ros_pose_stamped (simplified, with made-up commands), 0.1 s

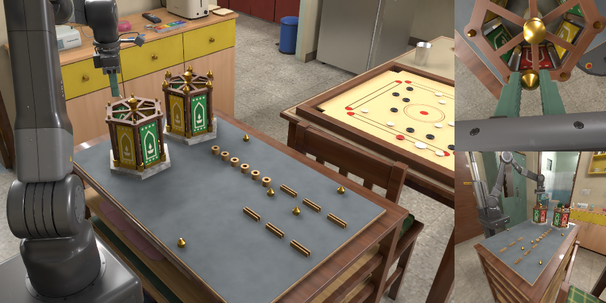R 426 369 260, 0 0 -100, -49 -87 0, 20. Base. Camera -136 -717 830, 57 61 -55, 74 -68 0
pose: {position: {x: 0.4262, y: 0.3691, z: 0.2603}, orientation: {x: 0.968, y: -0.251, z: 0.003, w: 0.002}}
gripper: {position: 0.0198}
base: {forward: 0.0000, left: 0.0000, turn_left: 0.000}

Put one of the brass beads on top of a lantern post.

pose: {position: {x: 0.4203, y: 0.4040, z: 0.2507}, orientation: {x: 0.968, y: -0.251, z: 0.001, w: -0.001}}
gripper: {position: 0.0000}
base: {forward: -0.0001, left: 0.0002, turn_left: 0.000}
